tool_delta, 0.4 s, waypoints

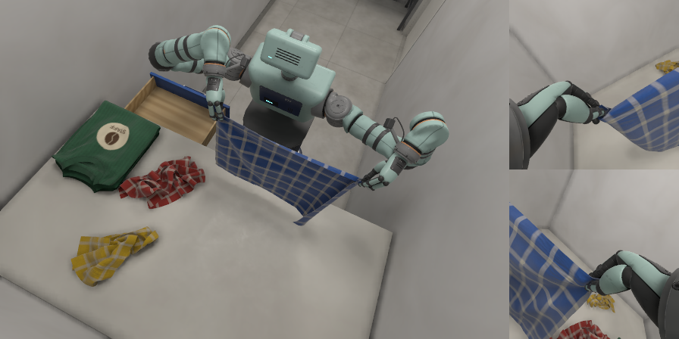R -35 675 502, 14 94 -30, -22 -26 -94, 0, tips 11 35 105, 18 39 104, 4 37 105. L 371 676 314, -40 92 -2, 36 18 91, 0, tips 18 -40 103, 18 -47 106, 4 -32 100. Base. Camera 1898, 9 89 45, 99 -10 0

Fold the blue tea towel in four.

R505498511500500499500t507537477i495476485m501489493 L488502506504506469500t500468478i498527485m500502498 B500500500
